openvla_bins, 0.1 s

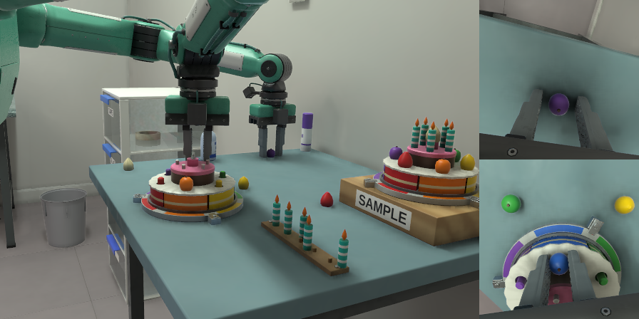R -76 7 826, -3 97 23, 100 1 5, 21. L 80 -20 1152, -3 97 23, 87 -9 49, 37. Camera 260, 3 -97 -23

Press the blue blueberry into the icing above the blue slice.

128 130 128 128 128 128 0 128 128 128 128 128 128 87
